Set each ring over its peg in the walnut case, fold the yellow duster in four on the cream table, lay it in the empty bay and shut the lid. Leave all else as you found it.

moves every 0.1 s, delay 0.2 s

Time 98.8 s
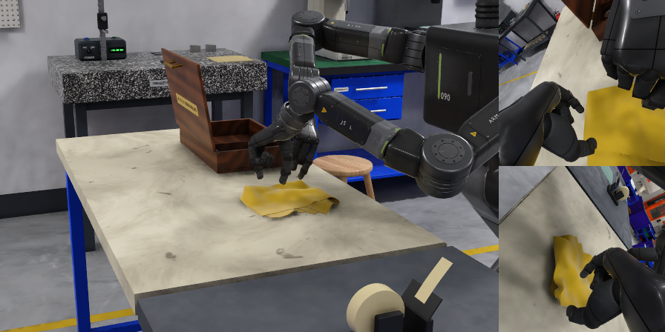C517 R526620643474596494521500402032t515514624i515579625m506544574r490540566l479540559e537549742 L510616616500600499582500443029t515483624i515423625m506456575r490460567l479462560e588593561

R484502479503499497500 L513496477499479500500
R474503467504497495500 L514497476500479500500
R468503460505496493500 L515497475500479500500
R465502456505493492500e483512445 L517496472500479500500
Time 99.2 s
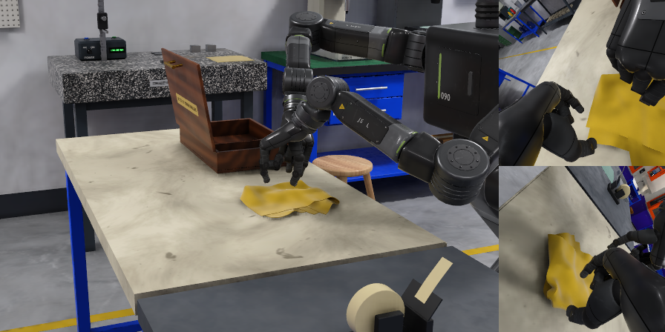C517 R522621639476597496522502402032t515514624i515579625m506544574r490540566l479540559e535549738 L514614607500600498595500468029t515484624i515423625m506456575r490460566l479461560e594594555

R466500456504490491500 L519496470500479500500
R469498459503487491500 L521497467500479500500
R471498463503486490500 L522498466501479500500
R477503471503487492500 L519503470501480500500
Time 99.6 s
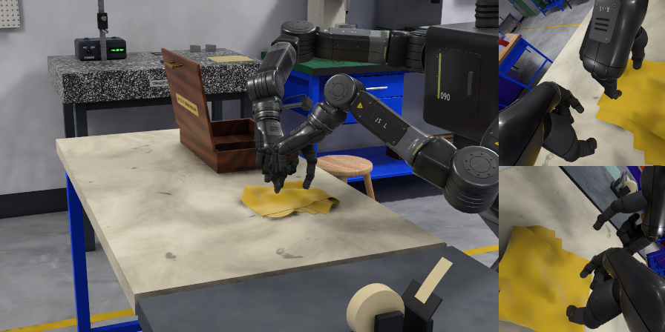C517 R509622623487599501532505405032t515514624i515579625m506544574r490540566l479540559e529553718 L520613597500600499600500495029t515484624i515423625m506456575r490460566l479461560e599596550

R483508479502490493500 L515506477501482500500
R491508490501494496500 L509506488500488500500
R496503497 L504502496
hold
